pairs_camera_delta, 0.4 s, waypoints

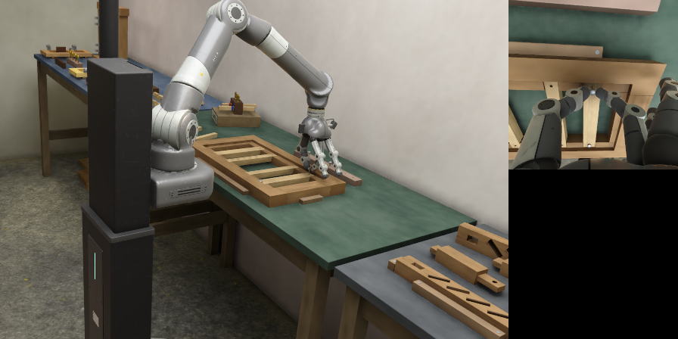R 196 -16 1903, -7 95 31, 55 30 -78, 9, tips 0 -18 176, 30 116 164, 0 14 178, -30 116 164. Base. Camera 1584, 9 -94 -34

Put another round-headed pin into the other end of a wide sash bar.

position x=+0 y=+4 z=+2 grip=-9 thumb thumb_x=+0 thumb_y=+9 thumb_z=-3 index index_x=+0 index_y=-2 index_z=+1 middle middle_x=+0 middle_y=-11 middle_z=-4 ring ring_x=+0 ring_y=-1 ring_z=+1 | base forward=+0 left=+0 turn_left=+0.0
